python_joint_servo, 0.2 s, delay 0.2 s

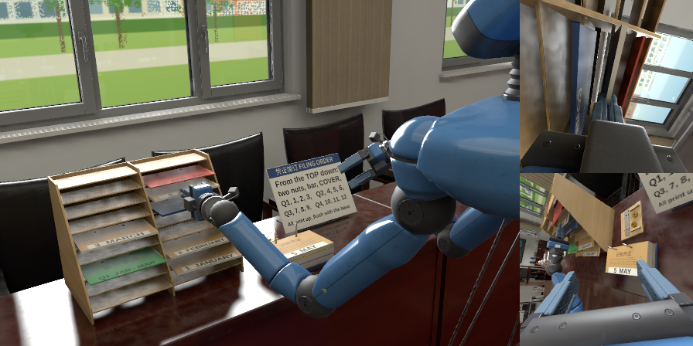R joints 4 32 121 50 -105 -150, 589 -87 1031, 49 70 -51, 25 -68 -69, 94. L joints 15 34 87 28 -34 66, 813 345 1016, 100 -1 0, 0 0 100, 5. Torso joints 501. Base. Camera -483 953 1509, 79 -53 -30, -57 -82 -3
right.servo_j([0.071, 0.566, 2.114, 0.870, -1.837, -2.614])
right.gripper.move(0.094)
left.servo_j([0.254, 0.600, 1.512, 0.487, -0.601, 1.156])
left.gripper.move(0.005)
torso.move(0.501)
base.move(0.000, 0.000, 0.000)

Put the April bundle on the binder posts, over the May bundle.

left.servo_j([0.284, 0.470, 1.745, 0.471, -0.702, 1.197])
left.gripper.move(0.000)
